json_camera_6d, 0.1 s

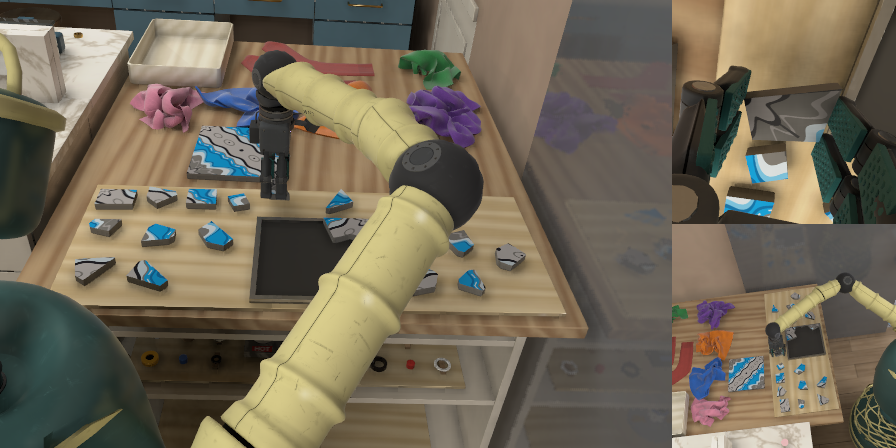R -123 -86 1297, -7 79 61, -1 61 -79, 57. Base. Camera 1615, 6 -79 -60
{"arm": {"position": [-0.123, -0.086, 1.297], "rotation": [0.998, 0.059, 0.036, -0.008, 0.609, -0.793], "gripper": 0.057}, "base": [0.000, 0.000, 0.000]}

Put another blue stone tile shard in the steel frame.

{"arm": {"position": [-0.121, -0.074, 1.282], "rotation": [0.958, -0.117, 0.260, 0.278, 0.592, -0.756], "gripper": 0.048}, "base": [0.000, 0.000, 0.000]}
